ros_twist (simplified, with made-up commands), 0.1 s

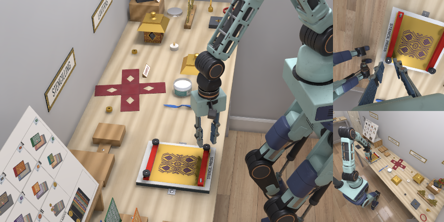R 437 143 66, 1 0 -100, 99 17 1, 34. Base. Camera 739 1319 1157, -11 -77 -63, -99 17 -3

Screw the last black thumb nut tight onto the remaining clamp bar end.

twist: {linear: {x: -0.063, y: -0.204, z: 0.045}, angular: {x: 0.00, y: -0.01, z: 0.15}}
gripper: {position: 0.037}
cmd_vel: {linear: {x: 0.000, y: 0.000}, angular: {z: 0.00}}
